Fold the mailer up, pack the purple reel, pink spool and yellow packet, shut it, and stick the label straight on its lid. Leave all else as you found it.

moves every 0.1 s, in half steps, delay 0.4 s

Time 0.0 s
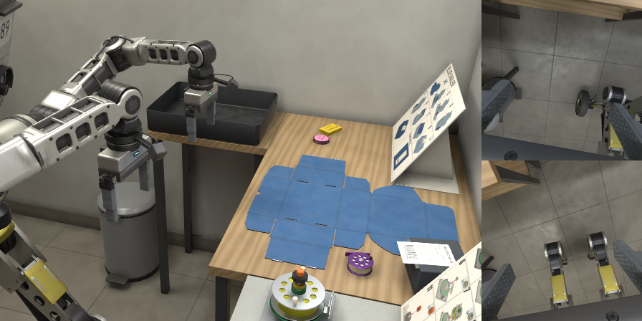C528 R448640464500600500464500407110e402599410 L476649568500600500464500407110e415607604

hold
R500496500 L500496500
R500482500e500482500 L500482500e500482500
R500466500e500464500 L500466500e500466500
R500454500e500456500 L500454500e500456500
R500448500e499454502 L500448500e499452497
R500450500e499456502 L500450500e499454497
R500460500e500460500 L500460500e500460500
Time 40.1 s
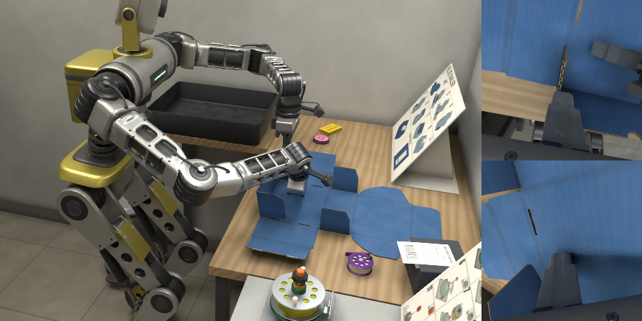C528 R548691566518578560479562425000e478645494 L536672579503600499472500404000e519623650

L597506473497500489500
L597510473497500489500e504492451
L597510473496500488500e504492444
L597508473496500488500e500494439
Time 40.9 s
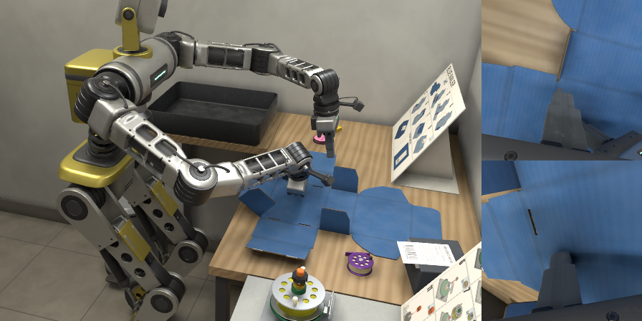C528 R548691566518578560479562425000e478644494 L567667571518598495472500404000e521618635

L550538488496500491500
L528550493498500492500
L506564499
L492550505499500497500
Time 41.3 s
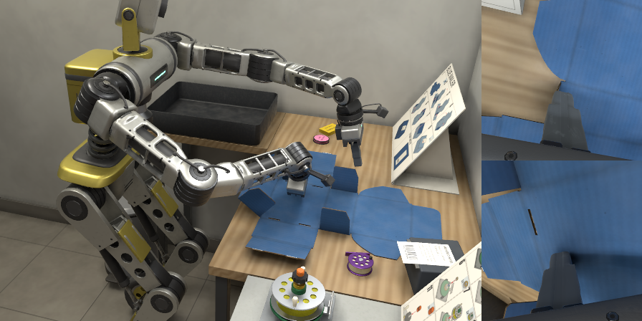C528 R548691566518578560479562425000e478645494 L588671565527596492473500404000e519618618

L483520504
L481496507
L477486507
L472482507502500504500
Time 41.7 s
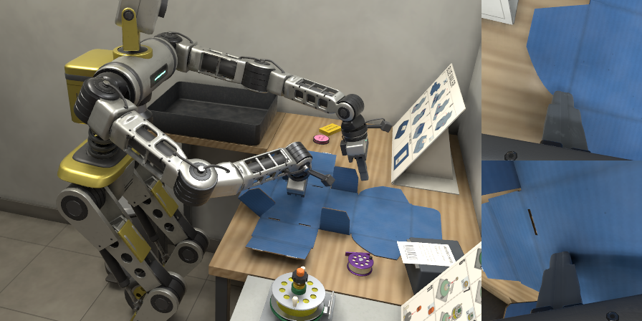C528 R548691566518578560479562425000e478645494 L592682564530595491473500404000e516622609

L469478509501500506500e509486539
L464476508500500507500e508482540
L459476510
L453482511502500508500
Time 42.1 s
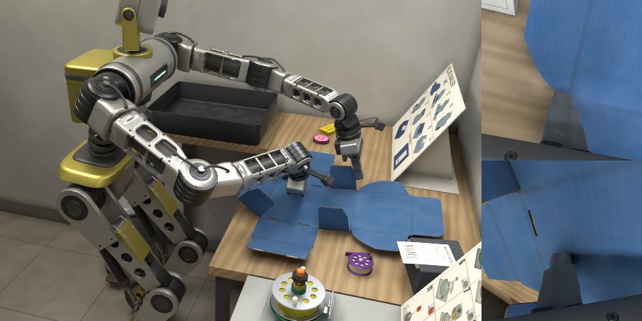C528 R547691566517578560479562425000e478645494 L588680565532594491472500404000e519624619

L450488512504500509500
L449496511
L448500512502500508500
L448506512
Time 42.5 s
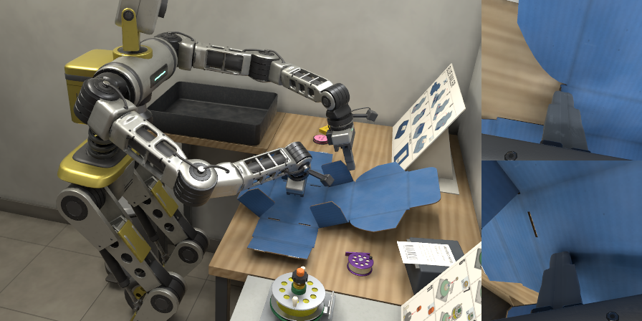C528 R547691566517578560479562425000e478645494 L581674567531595491473500404000e520621628

L453512511502500508500
L459516510
L467518508
L479516504501500506500
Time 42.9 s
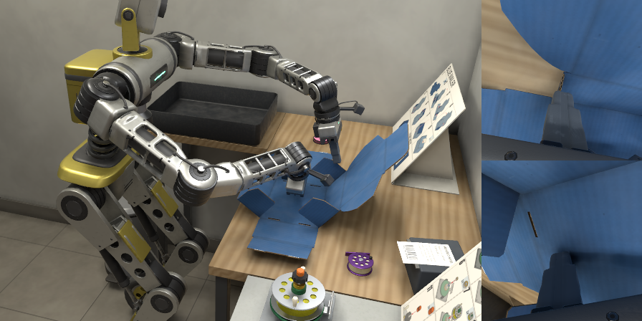C528 R547691566517578560479562425000e478645494 L571670570528596492473500404000e521620636

L492512502
hold
hold
R491476476
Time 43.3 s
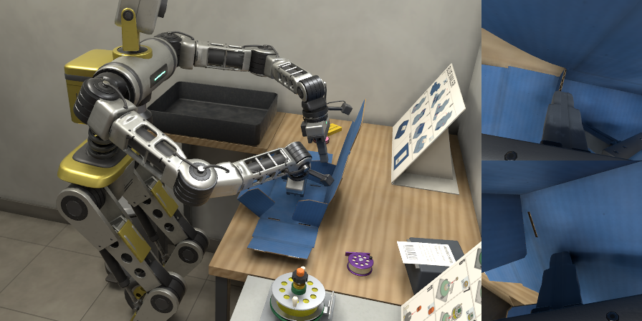C528 R547691566517578560479562425000e478645494 L563672572526596493473500404000e520621641

R481440455496498500510
R473418445489490498509
R465422446480482497521
R458432446469474497500
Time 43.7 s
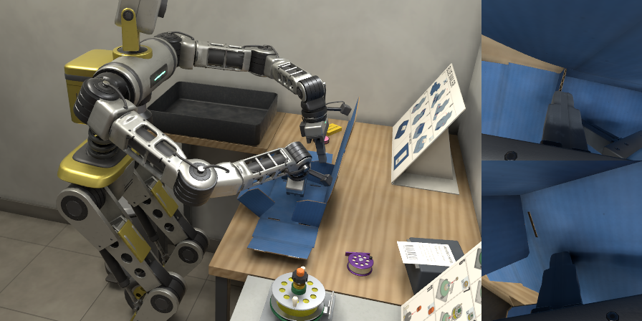C528 R547691566517578560479562425000e478645494 L562672572524597493473500404000e520621642

R453442447460466496522e506434478
R453450450457460494500e506434483
R453456450458458495511
R459468456465454495500
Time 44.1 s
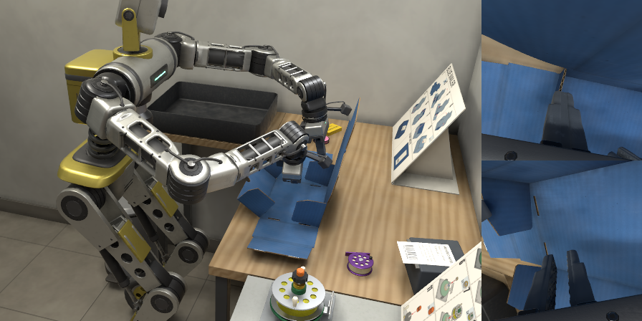C528 R540674554513584552487553417021e475637484 L562672572524597493473500404000e520621642

R465480465473448495510
R470492469479444496500
R474500474483442497509
R477504476488442497500
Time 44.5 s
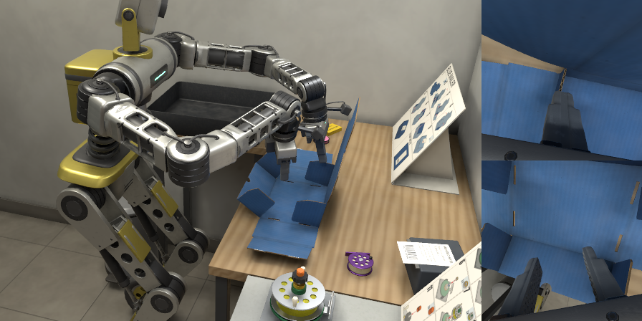C528 R530664544506596527516526405046e476624479 L562672572524597493473500404000e520621642

R478504479489444498509
R479506480489444498500
R479506480488442497509e492490490
R480512478488442497500e492488490
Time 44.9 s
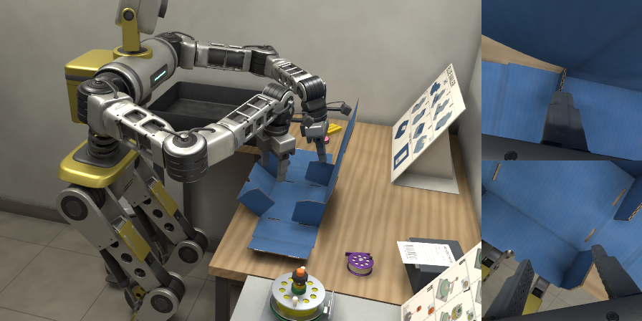C528 R523662537501599514556511418065e475620478 L562672572524597493473500404000e520621642

R482520480490446496503
R491538485494460499500
R500550488496474500500
R510540492
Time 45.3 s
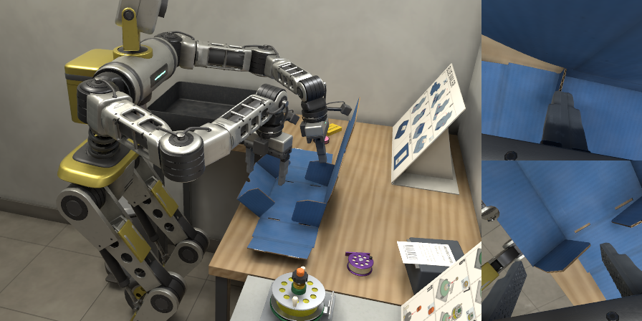C528 R519663533499600506583504444083e473619476 L562672572524597493473500404000e520621642

R519518493
R528504493500500500500
R535494493
R537494493
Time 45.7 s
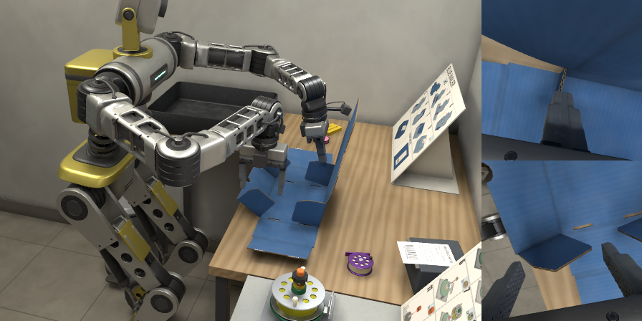C528 R517671530500600500596500472086e471621474 L562672572524597493473500404000e520621642

R539498491
R539502491
R539504491
R537508493
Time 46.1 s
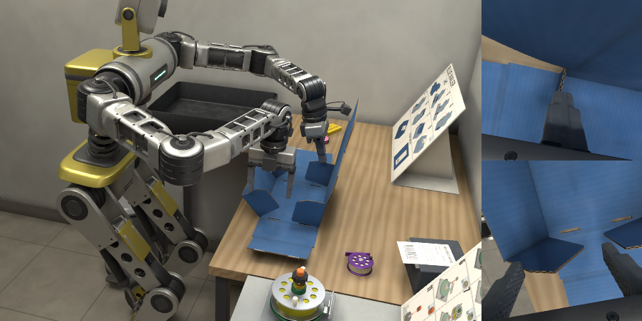C528 R523672528499600500597501474087e473621476 L562672572524597493473500404000e520621642

R535512493
R526512495
R517514496 L498506499
R509514496 L497488498
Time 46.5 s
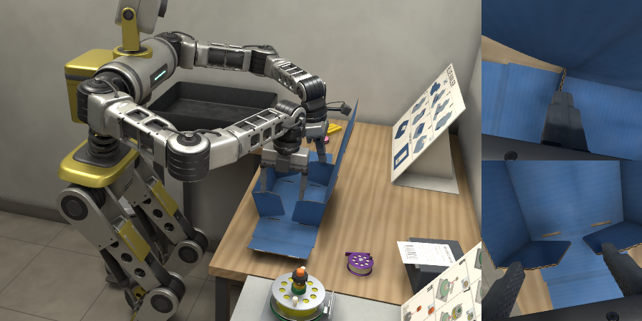C528 R531672526499600500596501474087e476621479 L562672572524597493473500404000e520621642

L493468503
L497464536501502503500
L500476573500500507500e492484563
L504498589499500513500
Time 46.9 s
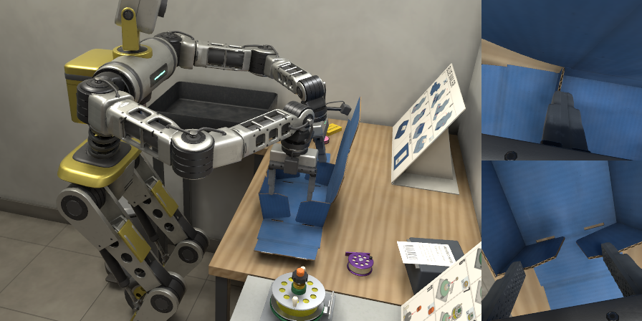C528 R535672525500600500597500474086e478621482 L562671572524597493473500404000e520621642

L507514591499500516500
L507522591498500518500
L509524592498500518500
L509526592500500519500
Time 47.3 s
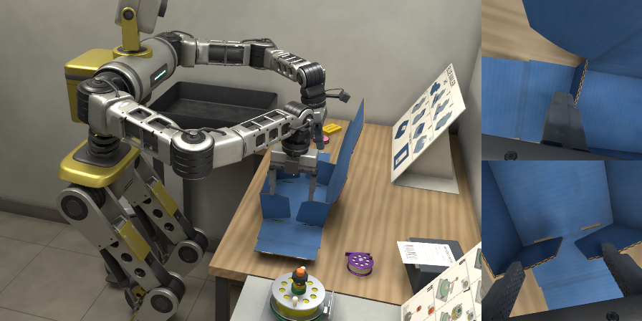C528 R536672525501600500596499474086e478621482 L561665583521598493473499404000e520618649

L506530589500500519500
L506546574501500514500
L506566558501500510500e487516520
L507576535
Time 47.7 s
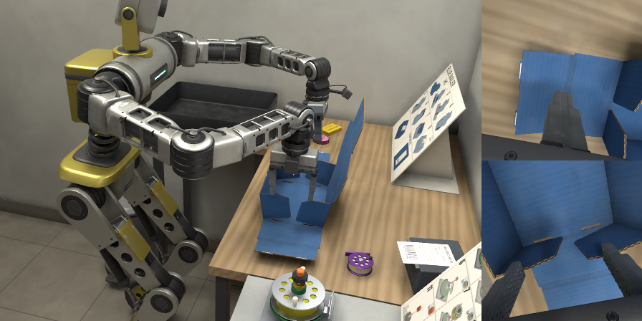C528 R536672525501600500596499474086e478621481 L563670603508599492473494404000e515620663

L506572518
L503546507500500500500
hold
hold
